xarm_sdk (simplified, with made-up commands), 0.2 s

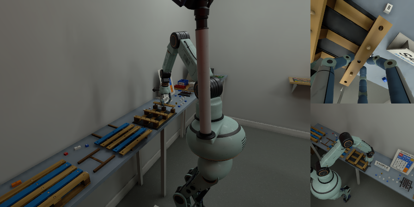R 409 -263 876, 0 5 -100, 2 -100 -5, 29, tips 0 -29 147, 14 12 144, -16 12 144. Base. Camera -295 964 1433, 51 -78 -37, -84 -54 -2
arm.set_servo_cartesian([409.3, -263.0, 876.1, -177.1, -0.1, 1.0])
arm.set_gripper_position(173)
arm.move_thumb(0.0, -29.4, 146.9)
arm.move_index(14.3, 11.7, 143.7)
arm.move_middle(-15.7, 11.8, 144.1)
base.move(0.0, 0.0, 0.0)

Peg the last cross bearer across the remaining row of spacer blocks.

arm.set_servo_cartesian([409.0, -262.5, 867.9, -177.1, -0.1, 1.0])
arm.set_gripper_position(82)
arm.move_thumb(0.0, -18.8, 143.5)
arm.move_index(15.3, 4.7, 143.7)
arm.move_middle(-14.4, 5.3, 142.1)
base.move(0.0, -0.1, 0.0)
